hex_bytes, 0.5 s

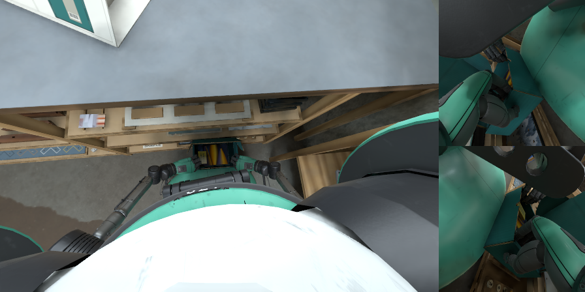R 146 805 71, -19 90 39, -98 -18 -6, 5, tips 15 34 124, 22 52 125, 3 54 126, -12 56 120, -28 55 109. L -87 798 60, 23 88 41, -97 24 2, 7, tips 15 -37 122, 21 -58 123, 4 -60 123, -13 -61 122, -27 -63 109. Base. Head -12 62. Camera 1112, 6 98 19, 100 -6 0

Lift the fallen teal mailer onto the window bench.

800800800800800800FFF800800800800800800800800800800800800800800800800800800800800800D527F88808288017B981680085480D7FF8828027FF883801800800800800800
